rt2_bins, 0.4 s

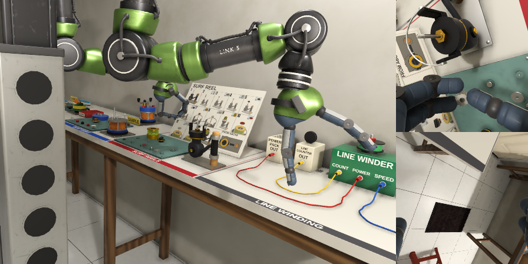R 235 -555 185, 19 -55 -82, 46 -68 56, 126, tips 0 -75 146, 12 74 147, -12 74 147. L 450 81 145, 42 -23 -88, -77 42 -48, 6, tips 0 13 130, 12 -7 130, -12 -12 131. Base. Camera -327 -747 338, 72 67 -21, 69 -72 7

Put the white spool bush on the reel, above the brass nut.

0 128 128 128 128 128 128 0 128 128 128 128 128 128 128 128 128 132 118 137 130 133 30 251 128 128 128 128 128 128 128 128 128 128 128 128
